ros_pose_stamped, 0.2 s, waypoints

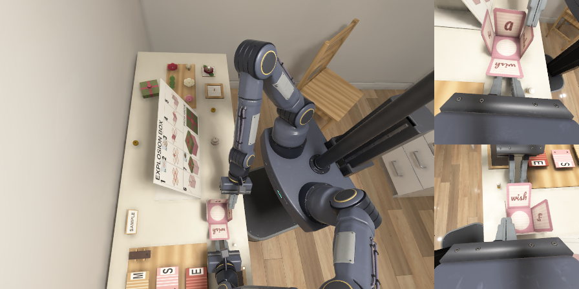R 392 41 75, 26 55 -80, 95 -28 11, 0. L 468 146 30, -20 -68 -71, -96 28 0, 18. Base. Camera 567 146 923, -22 -39 -89, -94 32 9
right_pose: {position: {x: 0.3915, y: 0.0406, z: 0.0750}, orientation: {x: -0.749, y: -0.580, z: -0.284, w: 0.147}}
right_gripper: {position: 0.0000}
left_pose: {position: {x: 0.4676, y: 0.1457, z: 0.0297}, orientation: {x: 0.553, y: -0.740, z: 0.230, w: 0.306}}
left_gripper: {position: 0.0180}
base: {forward: 0.0000, left: 0.0000, turn_left: 0.000}

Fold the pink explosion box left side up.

right_pose: {position: {x: 0.3922, y: 0.0435, z: 0.0734}, orientation: {x: -0.753, y: -0.583, z: -0.273, w: 0.138}}
right_gripper: {position: 0.0004}
left_pose: {position: {x: 0.4666, y: 0.1411, z: 0.0365}, orientation: {x: 0.553, y: -0.740, z: 0.230, w: 0.306}}
base: {forward: 0.0001, left: 0.0001, turn_left: 0.000}
